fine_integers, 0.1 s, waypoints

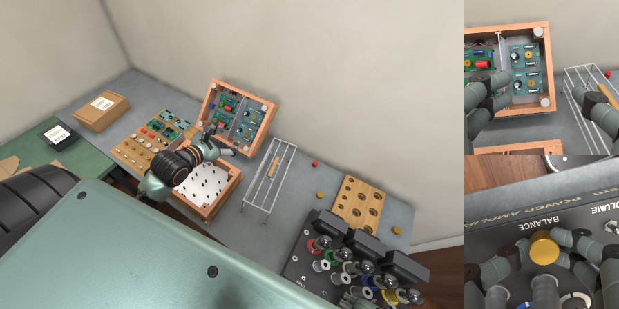R 207 -312 878, 5 5 -100, 32 95 6, 15, tips 0 -17 143, 12 15 144, -12 15 145. L 469 221 1122, 91 -20 -38, -25 -96 -10, 59, tips 0 39 146, 12 -37 147, -12 -37 147. Base. Camera 112 32 1610, 51 24 -83, 43 -90 0
20749,-31210,87790,4984,30541,827,1463,0,-1668,14335,1151,1546,14356,-1152,1464,14458,46865,22052,112161,25253,-4098,17213,5918,0,3879,14551,1152,-3749,14685,-1151,-3749,14685,0,0,0

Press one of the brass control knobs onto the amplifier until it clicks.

20481,-31301,86319,5002,30643,826,0,0,1958,12144,1152,-1124,13186,-1151,-1465,13001,47057,21891,112118,25276,-4102,17181,5949,0,3882,14622,1151,-3783,14689,-1152,-3784,14689,-8,42,3
